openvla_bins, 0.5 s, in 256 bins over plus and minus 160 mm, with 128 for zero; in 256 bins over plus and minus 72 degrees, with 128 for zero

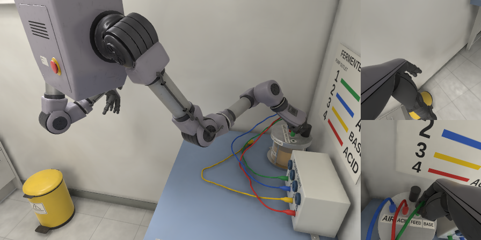R 461 35 970, 22 67 71, 87 19 -45, 0, tips 15 45 123, 21 52 125, 5 63 125, -12 42 56, -28 40 51. L -357 -42 1213, -28 95 15, -22 8 -97, 96, tips 15 12 123, 26 -105 124, 5 -106 125, -16 -106 122, -40 -102 103. Base. Camera 713, -4 -86 -50

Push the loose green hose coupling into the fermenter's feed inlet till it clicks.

129 125 133 128 128 128 0 128 128 128 128 128 128 128 128 128 128 128 128 128 129 127 128 128 128 128 128 128 255 128 128 128 128 128 128 128 128 128 128 128 128 128 128 128 128 128 128
